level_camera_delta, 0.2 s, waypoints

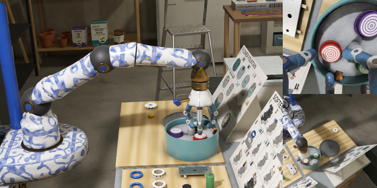R 177 756 1519, 1 100 0, 15 0 99, 52, tips 0 -34 146, 29 17 146, -29 17 147. Base. Camera 879, -2 38 93, 100 5 0

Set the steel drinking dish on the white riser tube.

R499458515500500491501t500500500i501500500m499500500 B500500500
